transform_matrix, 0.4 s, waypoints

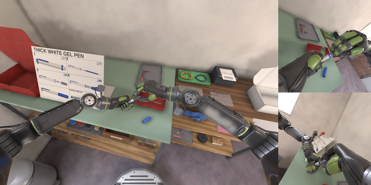R 434 4 153, 11 68 -73, 44 63 65, 3, tips 14 36 124, 23 54 125, 5 54 125, -10 43 56, -22 42 51. L 407 13 81, -47 -81 -35, -88 41 22, 0, tips 54 -100 78, 23 -46 56, 5 -44 52, -12 -42 47, -29 -42 44. Base. Head 0 49. Camera 100 0 570, 66 0 -76, 0 -100 0
right matrix: -0.892 0.438 0.112 0.434 0.392 0.625 0.675 0.004 0.226 0.646 -0.729 0.153; gripper: 0.003; thumb: 0.014 0.036 0.124; index: 0.023 0.054 0.125; middle: 0.005 0.054 0.125; ring: -0.010 0.043 0.056; little: -0.022 0.042 0.051
left matrix: 0.030 -0.884 -0.467 0.407 -0.413 0.414 -0.811 0.013 0.910 0.217 -0.352 0.081; gripper: 0.000; thumb: 0.054 -0.100 0.078; index: 0.023 -0.046 0.056; middle: 0.005 -0.044 0.052; ring: -0.012 -0.042 0.047; little: -0.029 -0.042 0.044
base: 0.000 0.000 0.000
head: -0.001 0.854

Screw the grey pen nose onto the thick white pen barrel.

right matrix: -0.574 0.812 0.107 0.432 0.637 0.362 0.680 0.006 0.513 0.459 -0.725 0.153; gripper: 0.000; thumb: 0.015 0.047 0.121; index: 0.022 0.048 0.122; middle: 0.006 0.049 0.123; ring: -0.011 0.043 0.056; little: -0.021 0.041 0.052
left matrix: 0.027 -0.885 -0.465 0.407 -0.413 0.413 -0.812 0.014 0.910 0.214 -0.354 0.082; index: 0.023 -0.048 0.055; middle: 0.005 -0.046 0.052; ring: -0.012 -0.044 0.046; little: -0.029 -0.043 0.043
head: -0.002 0.853
